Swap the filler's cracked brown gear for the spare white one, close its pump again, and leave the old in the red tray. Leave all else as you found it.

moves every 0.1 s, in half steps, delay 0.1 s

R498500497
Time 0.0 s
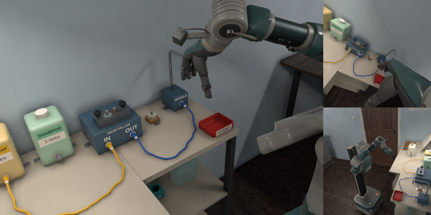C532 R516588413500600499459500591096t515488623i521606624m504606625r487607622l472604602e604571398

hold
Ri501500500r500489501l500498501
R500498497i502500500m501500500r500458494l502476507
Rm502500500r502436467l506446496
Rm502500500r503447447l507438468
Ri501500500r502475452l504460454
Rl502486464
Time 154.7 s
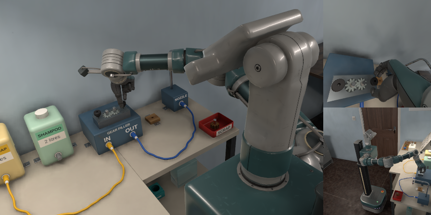C532 R453632473500600500500500600042t514519624i525576625m507575625r490541559l478540553e537584433

R510464456500484500500r500500502l501499503
R516460438500474500500r500500502
R519452424500468500500r500500502
R519448419500466500500r500500502l500500502
R518446417499466498500
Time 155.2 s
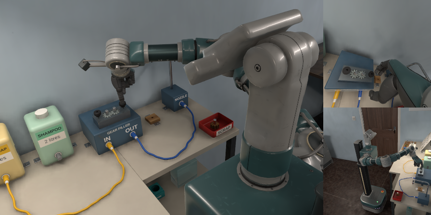C532 R456620461499600501482499598052t514513624i524580625m506581625r490541564l479539558e545577434

R519448419499466498500r500499501
R517452423499468498500r500499501
R516458434499472498500
R514464445499476498500
R511474457499482498500
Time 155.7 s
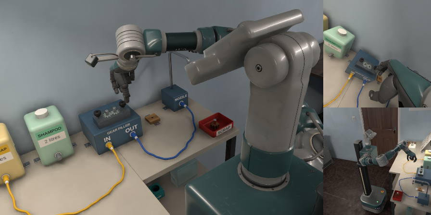C532 R461607441500600501454499589052t514513624i524580625m506581625r490540566l478539559e555571433

R507480470500488500500
R503490483
R500496493
hold
hold
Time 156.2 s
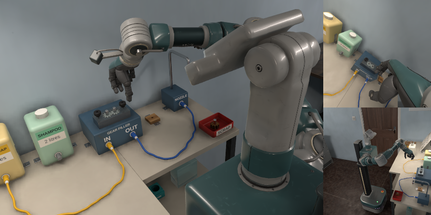C532 R463603435500600501446499584052t514513624i524580625m506581625r490540566l478539559e557569433

hold
hold
hold
hold
hold
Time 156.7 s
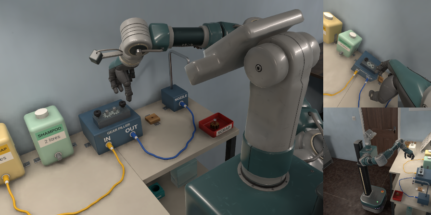C532 R463603435500600501446500584052t514513624i524580625m506581625r490540566l478539559e557569433

hold
hold
hold
hold
hold
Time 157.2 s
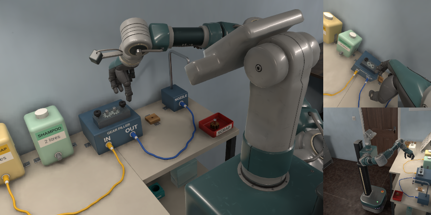C532 R463603435500600501446500584052t514513624i524580625m506581625r490540566l478539559e557569433

done
